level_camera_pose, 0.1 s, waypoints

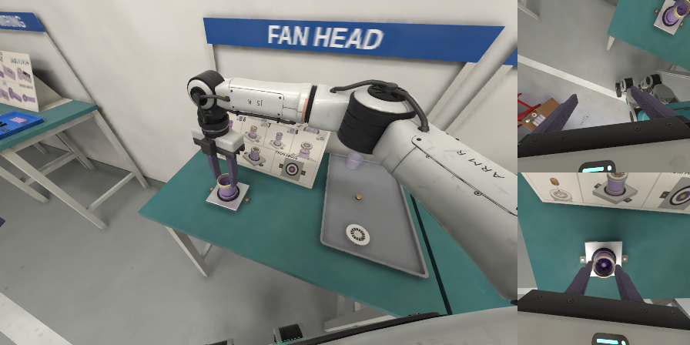R -102 386 362, 0 100 0, 87 0 -50, 53. L -391 186 87, 0 100 0, 99 0 17, 128. Base. Head -10 45. Camera 1271, 0 71 71, 100 0 0
R475597340500600500587500450053 L402547272500600500599500517128 B500500500 E500500

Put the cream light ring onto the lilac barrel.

R475597340500600500587500450043 E501500
